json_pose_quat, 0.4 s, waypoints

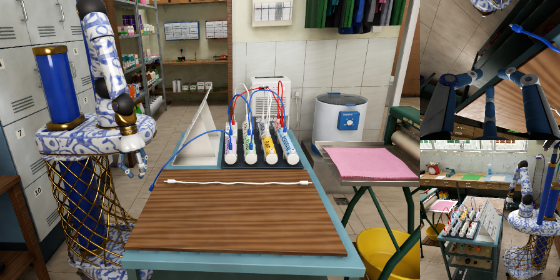R 246 -292 860, 11 -11 -99, 98 19 9, 32, tips 0 -24 146, 21 12 146, -20 12 146. Base. Camera 598 -1184 1345, -9 92 -37, 100 8 -4
{"arm": {"position": [0.246, -0.292, 0.860], "rotation": [0.079, 0.635, 0.769, -0.009], "gripper": 0.032, "thumb": [0.000, -0.024, 0.146], "index": [0.021, 0.012, 0.146], "middle": [-0.020, 0.012, 0.146]}, "base": [0.000, 0.000, 0.000]}

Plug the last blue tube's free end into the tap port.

{"arm": {"position": [0.247, -0.290, 0.861], "rotation": [0.079, 0.635, 0.769, -0.010]}, "base": [0.000, 0.068, 0.000]}
